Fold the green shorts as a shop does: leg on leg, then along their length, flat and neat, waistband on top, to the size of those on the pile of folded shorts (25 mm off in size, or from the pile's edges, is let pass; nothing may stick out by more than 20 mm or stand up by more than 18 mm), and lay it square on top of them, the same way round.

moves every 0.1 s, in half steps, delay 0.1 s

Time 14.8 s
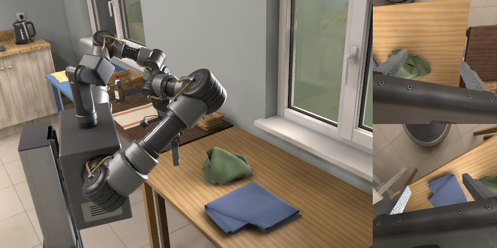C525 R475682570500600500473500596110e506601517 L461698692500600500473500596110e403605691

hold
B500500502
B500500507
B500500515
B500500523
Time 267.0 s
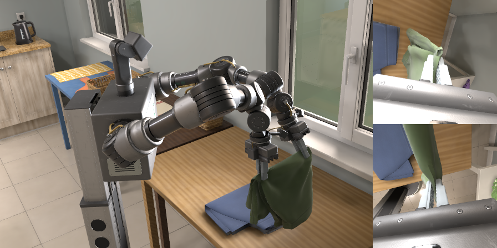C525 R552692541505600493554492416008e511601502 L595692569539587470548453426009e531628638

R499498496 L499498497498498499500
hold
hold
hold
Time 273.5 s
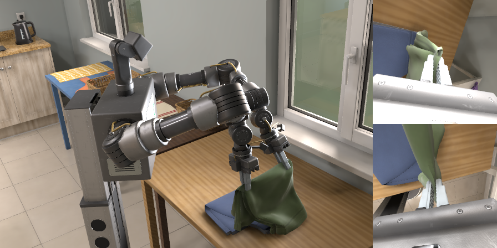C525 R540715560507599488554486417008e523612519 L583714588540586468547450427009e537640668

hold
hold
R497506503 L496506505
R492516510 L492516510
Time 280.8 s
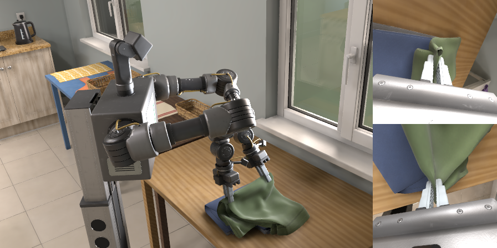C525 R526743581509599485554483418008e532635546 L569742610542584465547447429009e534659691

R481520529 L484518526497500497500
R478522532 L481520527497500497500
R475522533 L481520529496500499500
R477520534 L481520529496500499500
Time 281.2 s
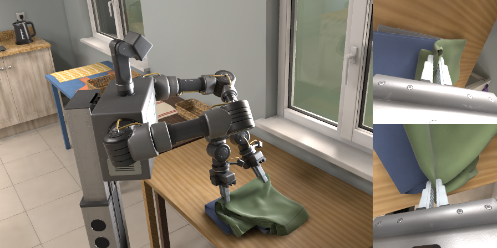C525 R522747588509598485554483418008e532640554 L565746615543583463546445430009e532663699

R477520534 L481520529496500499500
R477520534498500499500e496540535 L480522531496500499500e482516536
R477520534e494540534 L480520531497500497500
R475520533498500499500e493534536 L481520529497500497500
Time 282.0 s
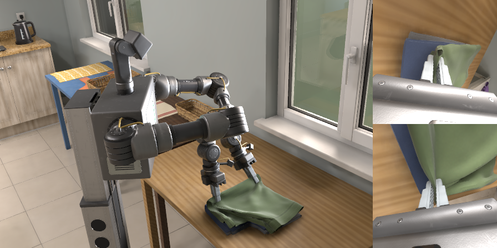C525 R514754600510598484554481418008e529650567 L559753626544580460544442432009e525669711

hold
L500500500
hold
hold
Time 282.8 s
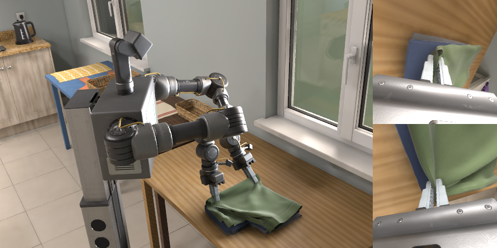C525 R513755601511598484554480418008e528651569 L558754626545580460544441432009e524670713

R493506512 L497504508495500496500
R492508516501500503500 L498506512495500496500
R491508518 L498506512493500495500
R491508518 L498506510493500495500
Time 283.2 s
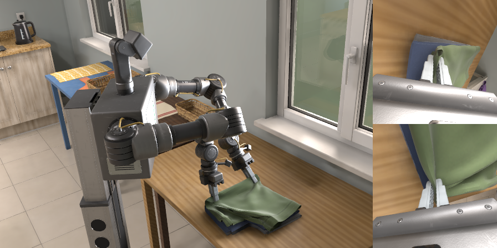C525 R512756603510598484554481418008e528652571 L558755628546578458543438434009e522672715

R491508518 L497506509493500495500
R491510518502500501500 L497506508495500496500
R492510516 L497506508495498496500
R493510514 L500506506494498498500
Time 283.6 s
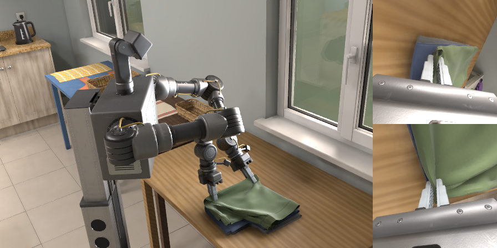C525 R511757606510598484554481418009e526653573 L557756629548575454541435436009e519674719

R495508509503498503500
L501502504
hold
L499502502
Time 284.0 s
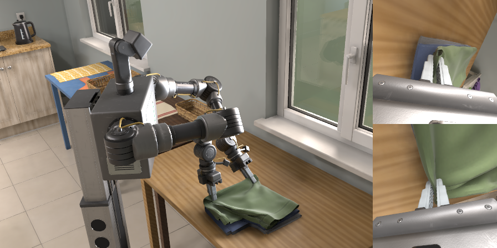C525 R511758606510598484554481418009e526654574 L557756630549573453541433438009e517676721

hold
L499500502
R499502504503500503500 L499498504
L498496506
R497502503505500504500 L497496508
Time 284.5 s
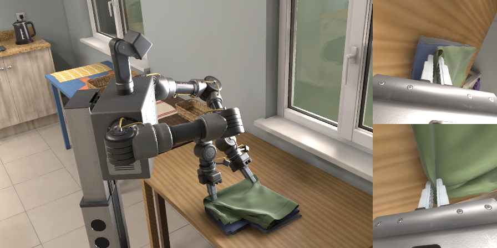C525 R511757607509598485554482418009e526654574 L557756630549573453541433438009e516676721

R497502503
L499498504
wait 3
R499504502502500501513 L501500503502500501513
hold
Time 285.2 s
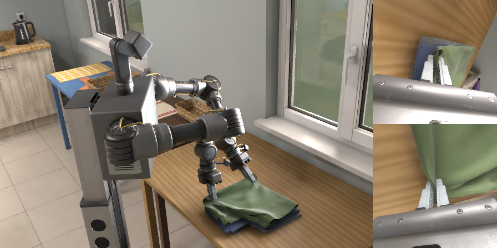C525 R511757607509599486554484418009e527654573 L556756631549573453541433438009e516675722

hold
L500500500
hold
hold
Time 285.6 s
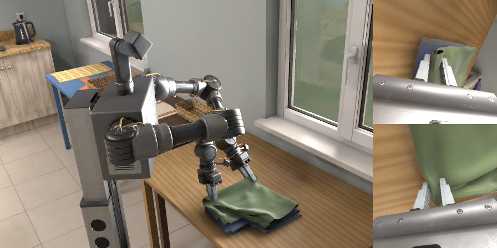C525 R510758607508599487554484418022e527654572 L556756631549574454541434438022e516675722

hold
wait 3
R497500503502500501500 L496500505
R493500508504500501500 L491500512
R487498517505500504500 L486498520
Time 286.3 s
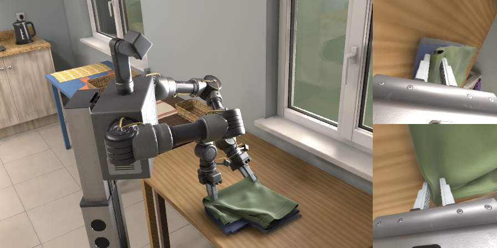C525 R510758607508599487554485418022e527654572 L556756631549574454541434438022e516675722

R485498522507500505500 L482496525
R485496522509500505500 L481494527
R486496520511500506500e506512483 L481494527
R490494516510500508500e507522475 L482492525
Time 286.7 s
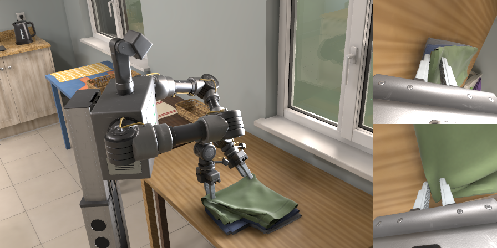C525 R508757611505600492555491417022e527655571 L553755637549574454541434437022e512674728

R492492510508500507500e508522473 L485488524504500501500
R495486507507500505500 L485482522506502502500
R495484507508500503500 L485482522507502505500
R498474506506500502500 L487474523507500505500
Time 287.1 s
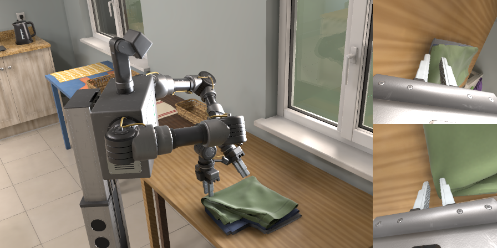C525 R506756613501600497555497417022e528658567 L550753641548575455541435436022e510672730

R496468505505500504500 L486472520507500505500
R497464501505500504500 L487468517505500504500
R499462502 L490468516505500504500e504460506
R499468502504500501500 L492472510505500504500
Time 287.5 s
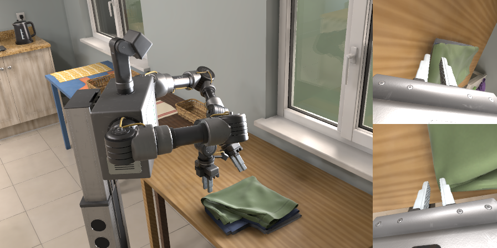C525 R506750614499600501555501417022e530654565 L547748645546578458543439434022e509666733

R499474502 L495480507
R498486499501500503500 L497488503
L499496502502500501500
hold
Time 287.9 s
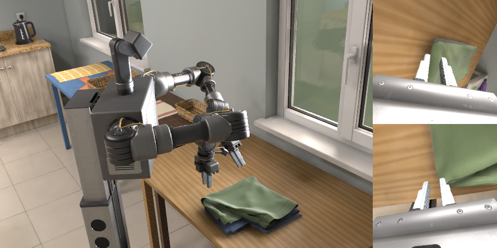C525 R505745615498600502555503417022e530651563 L546743647545580460544441432022e510660733

hold
hold
B500500496
B500500483
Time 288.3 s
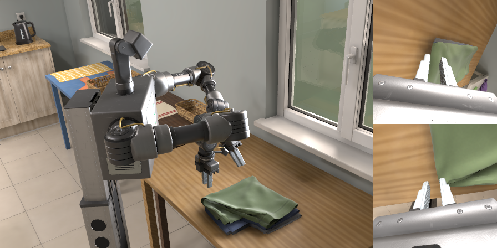C525 R506745615498600502555503417022e530651563 L546743647545580460544442432022e510660733

R501500498 L501500498 B500500464
B500500449
L503500492 B500500438
B500500436
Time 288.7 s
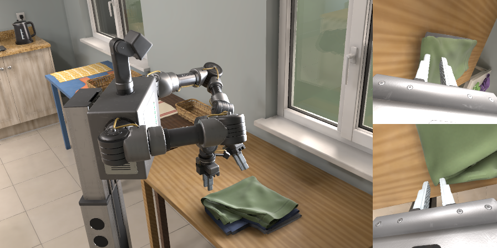C525 R506745607498600502547503412022e526651553 L550743635541580456537441428022e522660724

R498498499 B500500437
B500500448
B500500462
L499498504 B500500480
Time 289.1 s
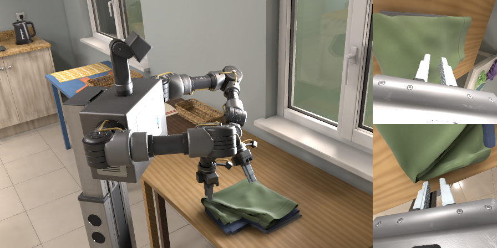C525 R506745592498600503531504405022e516651535 L554743612532580450524442422022e542660705

R501500503
R501500504 L498500506
hold
L500500500
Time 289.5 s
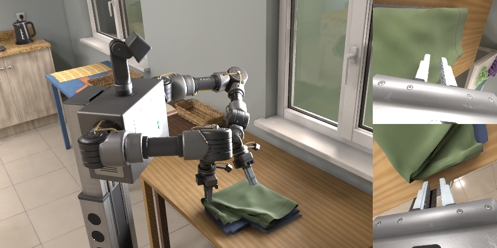C525 R505745589498600503527503404022e513651532 L554743608531580449521442422022e546660701

hold
hold
hold
hold
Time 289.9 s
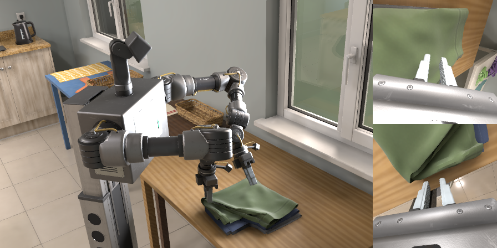C525 R505745589498600503528503404022e513651532 L554743608531580449521442422022e546660701

hold
hold
hold
hold
R501498498500500500540 L500500500502500501524
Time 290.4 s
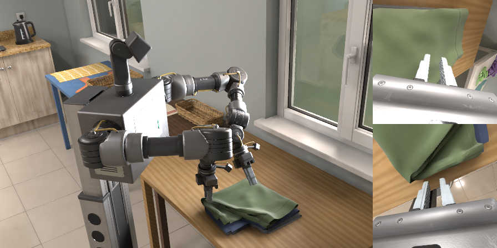C525 R505745589498600503528503404022e513651532 L554743608531580449521442422022e545660701

R509494482500494500540 L503496492505496504500
R516488461502488501540 L508494484512490509500
R528482436504480501535 L517492470519484511500
R537476416506476502500 L525492460527480514500
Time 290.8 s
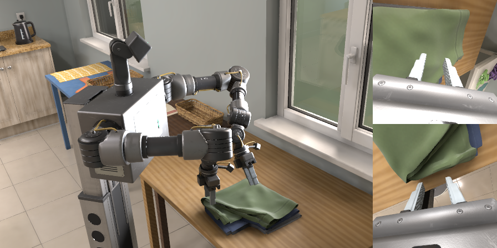C525 R508743585498600503532504405053e513650529 L555742606530583453527446420044e548658696

R543474405506472502500 L530492453530478517500
R544476403506472502500 L532496452532476518500
R543478407506476502500 L536498449532474518500
R545480406506482502500 L537500445532476518500
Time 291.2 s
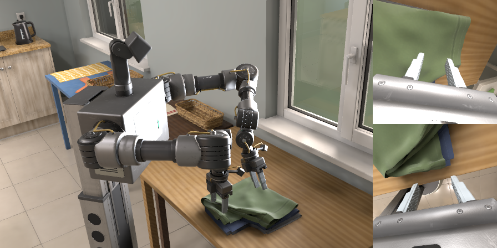C525 R517738565496600507551508414066e509643506 L562742596524595478546469417046e556646664

R546484404506490502500 L537506441533484521500
R546486404507496505500 L538514437534494523500
R543486411507500505500 L538522437532498524500e475508352
R540488421507500505500 L538530442528500521500e462520348
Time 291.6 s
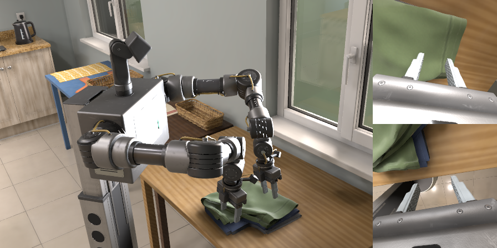C525 R525735548493599511554513417066e504641494 L568744586512599498555492417046e555645644

R534492431505500504500 L536530447524500517500e449532354
R528494442 L532528454520500516500
R520494458502500501500 L524518464513500511500
R509498480
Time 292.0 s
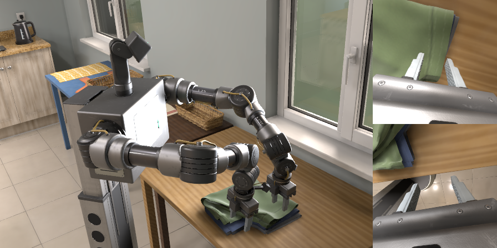C525 R532734535491599514554517418066e498639485 L575749575498599515554513417046e543654610

hold
hold
hold
L503500499
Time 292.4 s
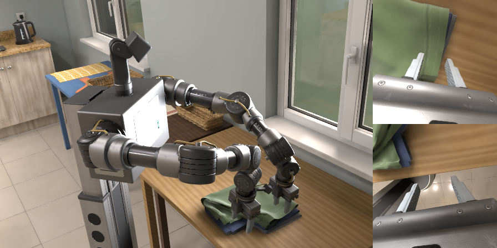C525 R532733534491599514554517418066e498639485 L576750575498599515554514417046e542655608

hold
hold
hold
R500498500
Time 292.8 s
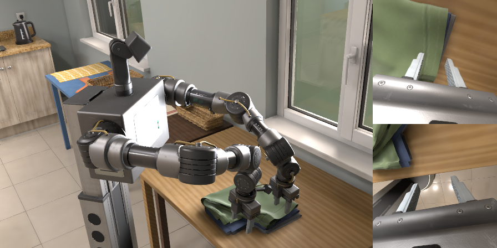C525 R532734534491599514554517418066e498639485 L576750574498599515554514417046e542655608

hold
hold
hold
L499506502
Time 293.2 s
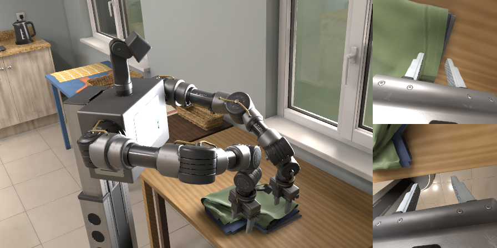C525 R532733534491599514554517418066e498639485 L576750574498599515554514417046e542655608

L499512502
L499520502
L498524499
L498528499
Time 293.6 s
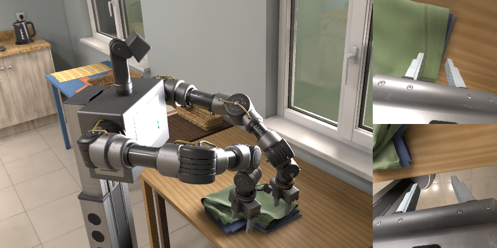C525 R532733534491599514554517418066e498639485 L576753574498599515554514417046e541658607

L500528500
L499528502
L499528502
L500524500
